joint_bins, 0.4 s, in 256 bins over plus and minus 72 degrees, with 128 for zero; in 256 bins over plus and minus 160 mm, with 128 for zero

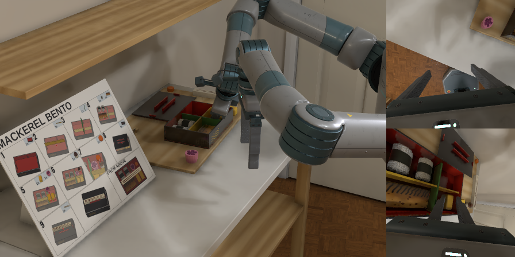R joints 116 28 -123 115 -91 105 97, 559 -309 53, 9 -69 -72, -35 -70 63, 35. L joints 105 28 -85 111 -73 97 -95, 516 84 124, 0 0 -100, 0 -100 0, 128. Torso joints 519. Base. Camera 755 1481 880, -6 -90 -44, -100 7 0

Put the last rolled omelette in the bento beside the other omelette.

135 131 131 131 133 128 127 69 128 128 128 128 128 128 128 255 128 128 128 128
